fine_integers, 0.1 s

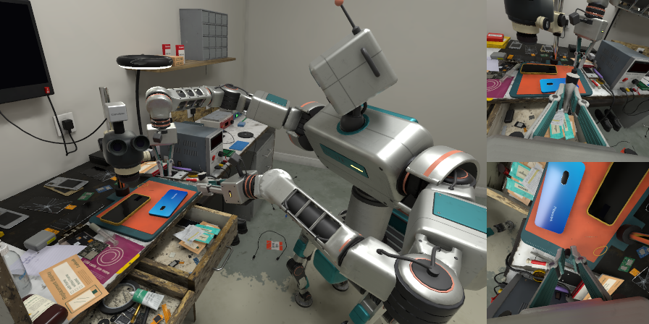R 777 -325 181, 0 0 -100, 100 -9 0, 15. L 694 -88 231, 46 -82 -34, -87 -49 0, 15. Camera 894 608 654, -39 -82 -43, -91 41 3
77706,-32542,18125,23156,21147,14,1455,69445,-8765,23076,18825,-11044,13219,1469

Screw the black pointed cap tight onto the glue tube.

76160,-30656,20635,22281,22120,52,1191,69440,-8755,23087,18825,-11043,13220,1276
